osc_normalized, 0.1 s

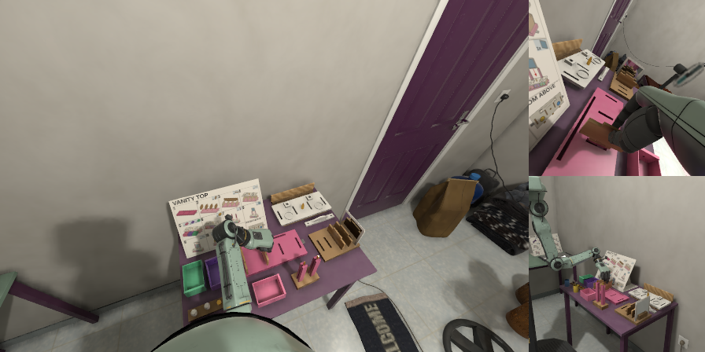R 503 -199 108, 0 -9 -100, -17 -98 9, 0, tips 20 46 148, 22 68 150, 8 54 76, -13 52 67. Base. Head -23 43. Camera 106 -33 955, 67 -29 -69, -40 -92 0

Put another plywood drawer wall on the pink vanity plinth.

[0.004, 0.010, -0.008, -0.017, 0.005, -0.015, 1.00, 0.000, 0.000, 0.000, 0.000, 0.000, 0.000, 0.000, 0.000, 0.000, 0.000, 0.000, 0.000, 0.000, 0.000, 0.000, 0.000, 0.000]
